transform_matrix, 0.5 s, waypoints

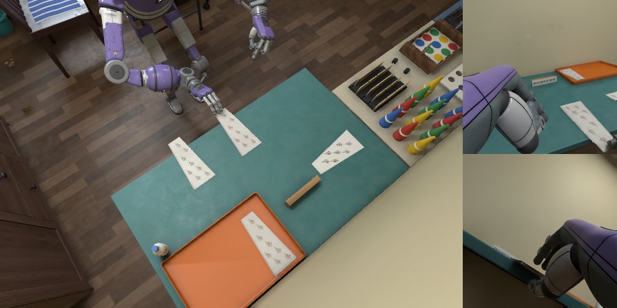R 618 -96 3, 89 1 -46, 46 1 89, 24, tips 15 27 124, 21 67 125, 4 67 125, -12 68 122. L 601 94 190, 26 -53 -81, -95 0 -31, 0, tips 21 -44 80, 18 -48 124, 7 -44 74, -10 -40 66. Base. Camera 1125 -410 1021, -29 22 -93, 60 80 1
right matrix: -0.013 0.462 0.887 0.618 1.000 0.005 0.012 -0.096 0.001 0.887 -0.462 0.003; gripper: 0.024; thumb: 0.015 0.027 0.124; index: 0.021 0.067 0.125; middle: 0.004 0.067 0.125; ring: -0.012 0.068 0.122
left matrix: -0.165 -0.951 0.261 0.601 -0.848 0.001 -0.531 0.094 0.505 -0.309 -0.806 0.190; gripper: 0.000; thumb: 0.021 -0.044 0.080; index: 0.018 -0.048 0.124; middle: 0.007 -0.044 0.074; ring: -0.010 -0.040 0.066
base: 0.000 0.000 0.000

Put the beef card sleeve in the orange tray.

right matrix: -0.003 0.467 0.884 0.643 1.000 0.001 0.003 -0.096 0.000 0.884 -0.467 0.003
left matrix: -0.165 -0.951 0.261 0.601 -0.847 0.001 -0.531 0.094 0.505 -0.308 -0.806 0.189; thumb: 0.022 -0.044 0.081; index: 0.017 -0.047 0.124
